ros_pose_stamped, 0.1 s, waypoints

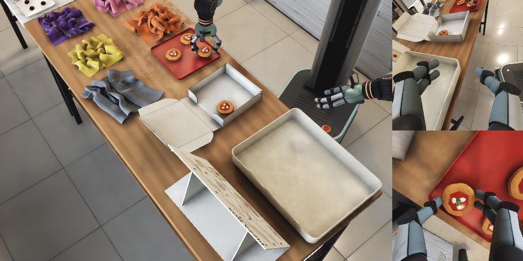R 483 -434 837, 5 2 -100, 41 -91 0, 60, tips 0 -38 145, 12 38 147, -12 39 146. L 560 118 955, 15 -79 -60, -96 4 -29, 69, tips 0 44 146, 12 -42 146, -12 -43 147. Base. Camera 1581 282 2133, -46 -33 -82, -55 83 -3
right_pose: {position: {x: 0.4833, y: -0.4344, z: 0.8369}, orientation: {x: -0.977, y: -0.211, z: -0.026, w: 0.005}}
right_gripper: {position: 0.0599}
right_thumb: {thumb_x: 0.0000, thumb_y: -0.0382, thumb_z: 0.1455}
right_index: {index_x: 0.0115, index_y: 0.0384, index_z: 0.1467}
right_middle: {middle_x: -0.0115, middle_y: 0.0394, middle_z: 0.1464}
left_pose: {position: {x: 0.5596, y: 0.1180, z: 0.9546}, orientation: {x: 0.571, y: -0.688, z: 0.392, w: 0.218}}
left_gripper: {position: 0.0692}
left_thumb: {thumb_x: 0.0000, thumb_y: 0.0437, thumb_z: 0.1455}
left_index: {index_x: 0.0115, index_y: -0.0424, index_z: 0.1463}
left_middle: {middle_x: -0.0115, middle_y: -0.0428, middle_z: 0.1466}
base: {forward: 0.0000, left: 0.0000, turn_left: 0.000}

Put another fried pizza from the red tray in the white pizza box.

right_pose: {position: {x: 0.4945, y: -0.4151, z: 0.8669}, orientation: {x: -0.978, y: -0.209, z: -0.025, w: 0.005}}
right_gripper: {position: 0.0456}
right_thumb: {thumb_x: 0.0000, thumb_y: -0.0333, thumb_z: 0.1451}
right_index: {index_x: 0.0115, index_y: 0.0351, index_z: 0.1465}
right_middle: {middle_x: -0.0115, middle_y: 0.0349, middle_z: 0.1462}
left_pose: {position: {x: 0.5595, y: 0.1186, z: 0.9546}, orientation: {x: 0.570, y: -0.686, z: 0.397, w: 0.217}}
left_gripper: {position: 0.0701}
left_thumb: {thumb_x: 0.0000, thumb_y: 0.0440, thumb_z: 0.1455}
left_index: {index_x: 0.0115, index_y: -0.0417, index_z: 0.1463}
left_middle: {middle_x: -0.0115, middle_y: -0.0432, middle_z: 0.1466}
